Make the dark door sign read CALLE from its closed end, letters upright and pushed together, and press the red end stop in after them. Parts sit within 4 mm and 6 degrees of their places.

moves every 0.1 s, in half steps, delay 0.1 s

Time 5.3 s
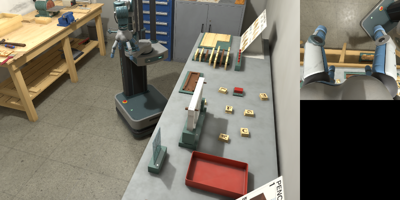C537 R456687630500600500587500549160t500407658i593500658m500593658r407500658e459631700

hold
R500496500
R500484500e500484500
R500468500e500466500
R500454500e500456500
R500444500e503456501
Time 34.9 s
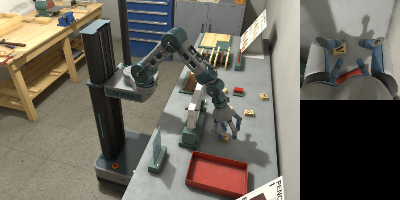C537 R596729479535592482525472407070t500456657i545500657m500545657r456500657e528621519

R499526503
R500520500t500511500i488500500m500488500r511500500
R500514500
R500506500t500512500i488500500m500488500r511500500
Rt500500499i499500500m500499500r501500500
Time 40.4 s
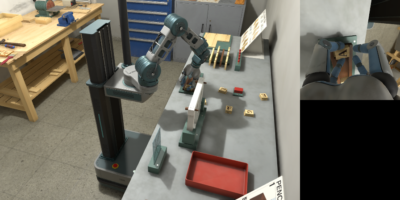C537 R555731596469594515462474589039t500466657i525500653m500524654r464500657e534619561

R500504500501500502500
hold
R500502500
Rt500504499r509501497
Rt500501500r503500499
Rt500499500i501500500m500501500r499500500
Rt500497500i503500500m500503500r497500500
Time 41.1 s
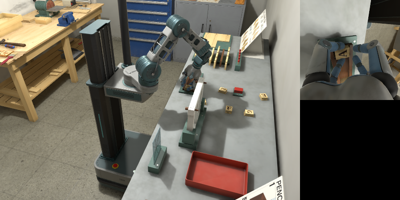C537 R555731596467593515462473588039t500465657i525500653m500524654r463500657e534619561

Rt500495500i506500501m500506501r495500500
Rt500490500i514500502m500516502r490500500
Rt500490500i515500503m500516503r491500500
Rt500495500i513500503m500513502r497500500
Rm500508502
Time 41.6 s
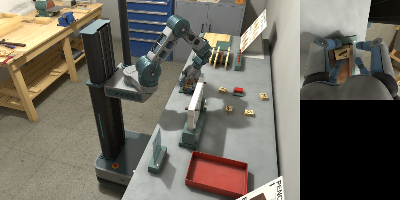C537 R555732596467593515462473588065t500454657i538500656m500539656r453500657e534620561

Rt500501500i504500501
hold
R497496499507500496500
R494494497515500490500i501500500
R491492496523500483500
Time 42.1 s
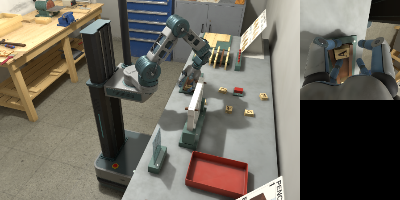C537 R554731596471594520461469587070t500455657i544500657m500544658r455500657e532618558

R490490494526500481500
R490490494526500481500
R492492498524500485500
R499496514515500490500e484502488
R511498533e499508507
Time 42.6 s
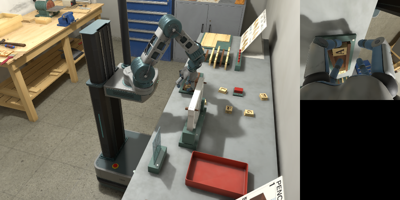C537 R553729597484591539455458579070t500455657i544500657m500544658r455500657e523616551

R520500553
R523500567
R527500574
R525500575
R525500575
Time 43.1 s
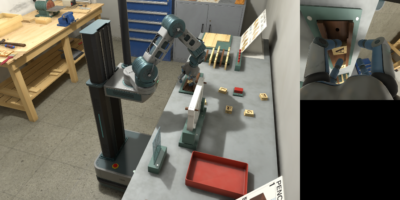C537 R558729612484591539455458579070t500455657i544500657m500544658r455500657e528618558

R524500573
R523500563
R519500551
R514500538
R508500527
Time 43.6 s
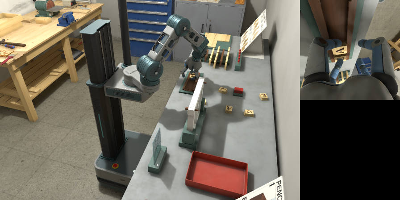C537 R564729630484591539455458579070t500455657i544500657m500544658r455500657e536622570

hold
R502500504
Rt500501500
hold
hold
R504470482496516505500
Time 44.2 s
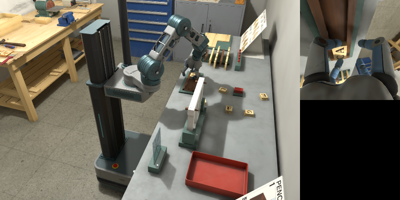C537 R565729631485591539455458579071t500455657i544500657m500544658r455500657e537622571

R508446461491534509500
R512456439486552512500
R513480429483564514500
R515494428481572515500
R514498431483574514500
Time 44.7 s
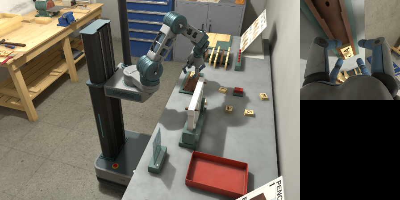C537 R568721618492594534497466594070t500455657i544500657m500544658r455500657e528615562

R513500436486574512500
R512500439487572509500
R511500441489574508500
R512500443490574508500e476498481
R512500443491574505500
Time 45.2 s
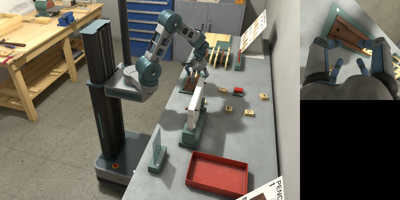C537 R572721601503597525562479575070t500455657i544500657m500544658r455500657e522612556

R510500444493576504500
R511500446495576503500
R512500443496576502500
R513500440499576498500
R513500440500576496500
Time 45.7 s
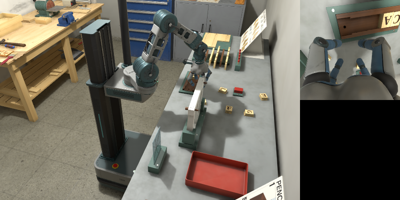C537 R576721585514598514597484517070t500455657i544500657m500544658r455500657e516610552

R512500439503574496500
R513500436504574495500
R515504428505576493500
R516512425507572492500
R512528439507558492500
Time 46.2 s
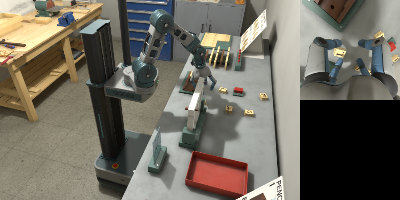C537 R579721569524597505587481455070t500455657i544500657m500544658r455500657e513609549

R507542459505542493500
R504532482503522496500
hold
hold
R500500500499500498500
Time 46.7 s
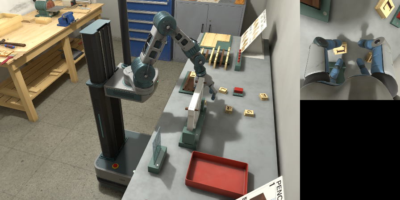C537 R581728559529596500567480428070t500455657i544500657m500544658r455500657e517611548

hold
hold
R499512503
R500524504500502500500
R500526504
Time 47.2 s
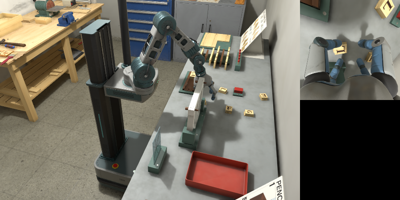C537 R581730559530596500566479428070t500455657i544500657m500544658r455500657e518612549

R499522503t500506500i495500500m500494500r505500500e511516503
R499516498t500512500i489500500m500488500r511500500
R499510498t500512500i489500500m500488500r511500500
R501506502t500511500i489500500m500489500r511500500
Rt500498500i496500500m500495500r499500500
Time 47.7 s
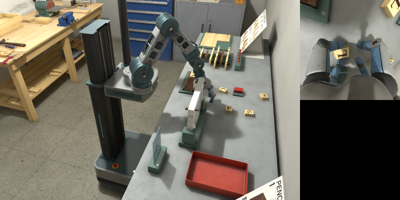C537 R581734560530595499566479427051t500465658i536500657m500535658r462500657e520614550

Ri496500501m500496500
Rt500504499i498500499m500497499r506500498
Rt500510498i493500497m500493497r512500497
Rt500513496i490500495m500489495r516500495
R500494500500498500500t500510497
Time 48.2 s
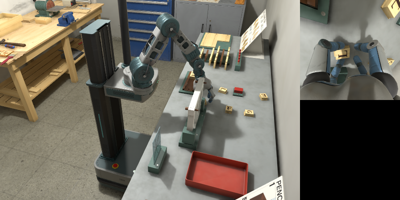C537 R581735560530596499566479427040t500467658i527500656m500526656r462500658e521614550

R497470504499482503500i495500498
R496446509499464503500
R491446521499446503500
R487462535500434504500
R485478540498428505500
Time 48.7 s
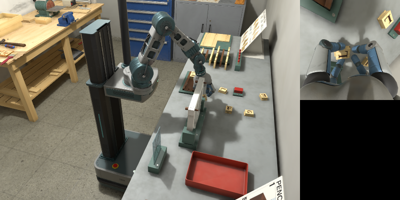C537 R580726562528596506582480446031t500468657i521500653m500518653r462500658e514611547

R485486540497426504500
R485492540497426504500
R487496539497426504500
R488500536497428504500
R486500537497428504500
